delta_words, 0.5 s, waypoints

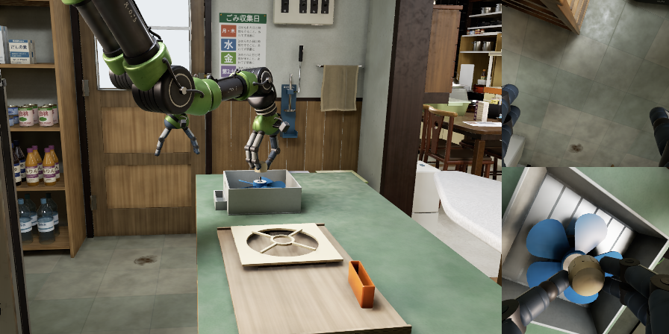R 35 307 1291, -13 98 -14, -72 -19 -67, 27, tips 0 -22 144, 12 22 146, -12 22 146. L -269 360 1704, 0 100 0, -93 0 -37, 126, tips 0 75 145, 12 -74 147, -12 -74 147. Base. Camera 427, 0 24 97, 100 -2 0

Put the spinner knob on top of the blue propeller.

R left 3 down 7 away 10 tipaway 1 ccw 2 tipleft 1 close 15t500510497i500492498m500492498 L right 0 tipaway 0 B500500500
